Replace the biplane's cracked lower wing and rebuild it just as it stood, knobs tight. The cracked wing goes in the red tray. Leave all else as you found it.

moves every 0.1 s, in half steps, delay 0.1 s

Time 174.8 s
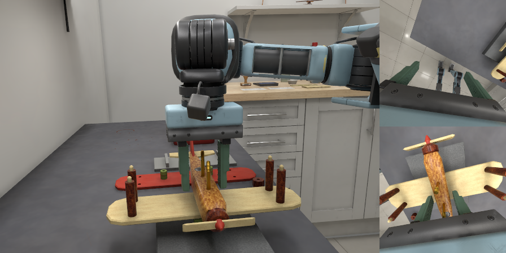C513 R504547361499600501401500488048e520499435 L555522292500600500464500593110e608479238

R497464508500508500500
R490474525500520500500
R481480548500538500500
R474478571500556500500
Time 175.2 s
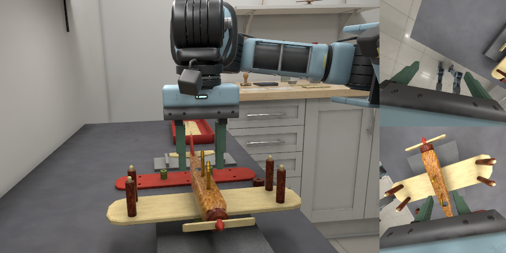C513 R503541364499600501400499498048e520495437 L555522292500600500464500593110e608479238

R467474587500568500500
R464472598500576500500e525488574
R462470605500582500482e529484573
R462472605500584500500
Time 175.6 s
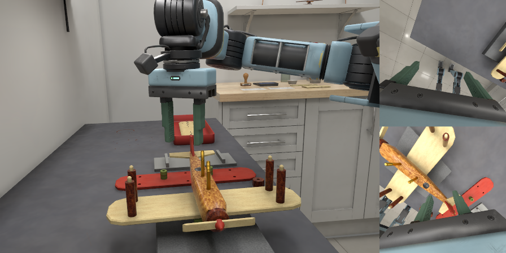C513 R495534384499600500414499550048e524494451 L555522292500600500464500593110e608479238

R460484604500586500500
R460504604500584500500
R465536591500574500500
R472570572500558500500
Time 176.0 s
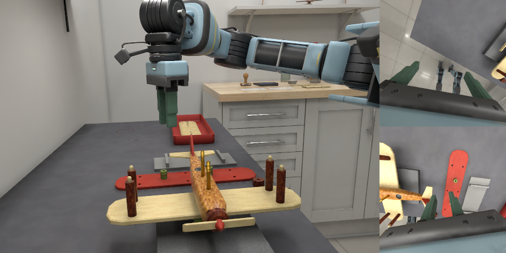C513 R487533407500600500461500592030e531494466 L555522292500600500464500593110e608479238

R481590548501538502500
R488596529501522502500e513528521
R495582512500512500500e506520510
R498556504
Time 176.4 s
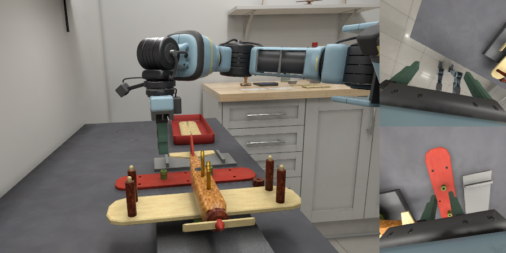C513 R483552417500600500487500599030e535500473 L555522292500600500464500593110e608479238

R500534503
hold
hold
hold
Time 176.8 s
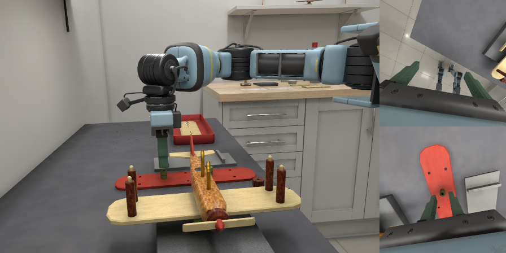C513 R483559417500600500488500599030e535503473 L555522292500600500464500593110e608479238

R500512500
R500526500
R500528500
R500524500
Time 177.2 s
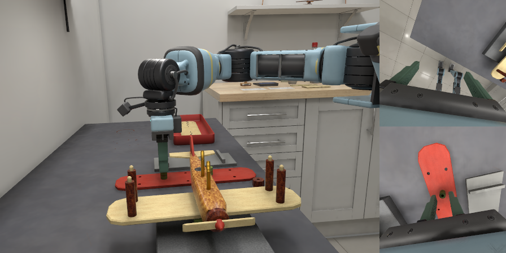C513 R483562417500600500488500599030e535504473 L555522292500600500464500593110e608479238

R500514500
hold
hold
R500500500500500500480
hold
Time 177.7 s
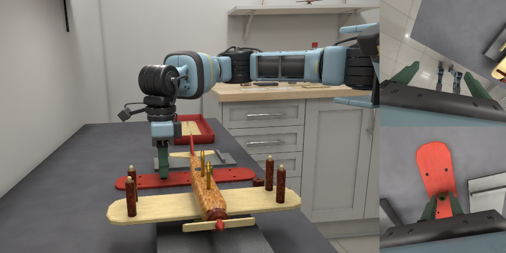C513 R483565417500600500488500599030e535505473 L555522292500600500464500593110e608479238

hold
hold
hold
R500500500500500500494
R500500500500500500504
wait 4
R502482499
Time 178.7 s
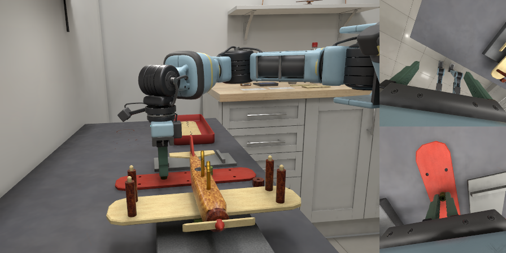C513 R483565417500600500488500599015e535505473 L555522292500600500464500593110e608479238

R500460497
R503432492
R507412483
R514404461e487462479
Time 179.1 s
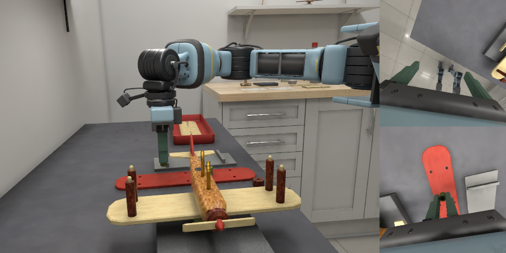C513 R484556417500600500488500599015e535503473 L555522292500600500464500593110e608479238

R522408441e481460466 Le500500500
R531428420e474464451
R536448405
R538462395
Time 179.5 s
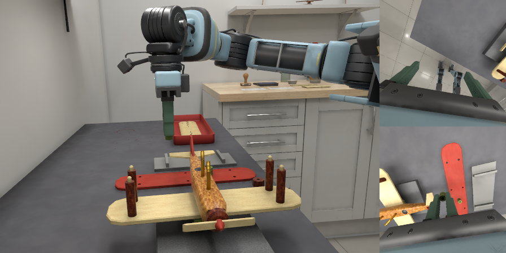C513 R489536401499600500488499599015e531495466 L555522292501600500464500593110e608479238

R538474392
R541478392
R541478392
R541478389e482474412
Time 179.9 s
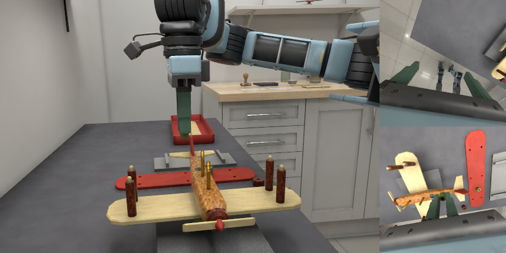C513 R498529378499600501488499599015e525490450 L555522292500600500464500593110e608479238

R540480394e488472410
R535484409
R528492425
R517506453
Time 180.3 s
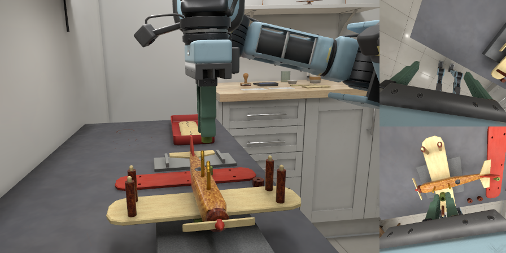C513 R506525356500600501488499599015e522485431 L555522292500600500464500593110e608479238

R507518478
R502516493
hold
hold
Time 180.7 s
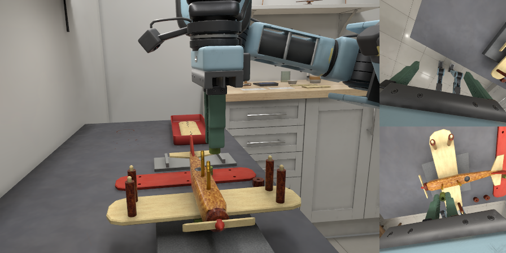C513 R508528351499600500488500599015e521486425 L555522292500600500464500593110e608479238

hold
R492504499
R486510499
R489514499
R494514500
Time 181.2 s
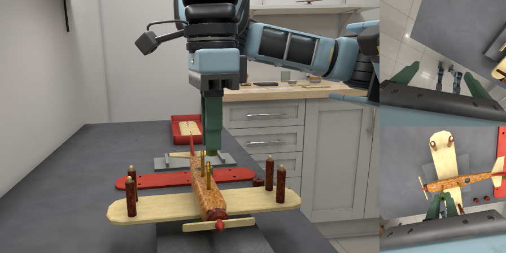C513 R506529351500600500488500599015e521486425 L555522292500600500464500593110e608479238

R497516500
R500514500
R500510500
hold
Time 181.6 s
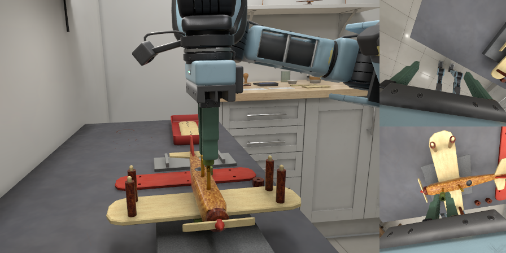C513 R505532351499600500488500599015e521488425 L555522292500600500464500593110e608479238

hold
hold
R500504500
R500510500
R500516500
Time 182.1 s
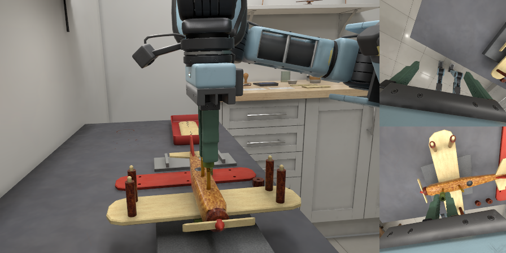C513 R505533351499600500488500599015e520488425 L555522292500600500464500593110e608479238

R500514500
R500508500
hold
hold
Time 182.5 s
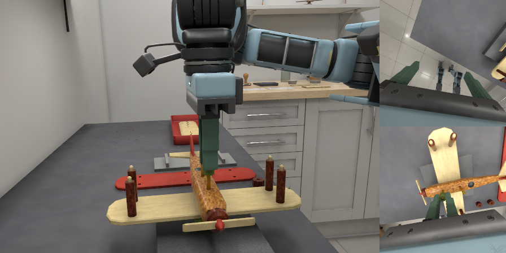C513 R506536351500600500488500599015e520490425 L555522292500600500464500593110e608479238

hold
R500516500
R500532500
R500530500
R500520500
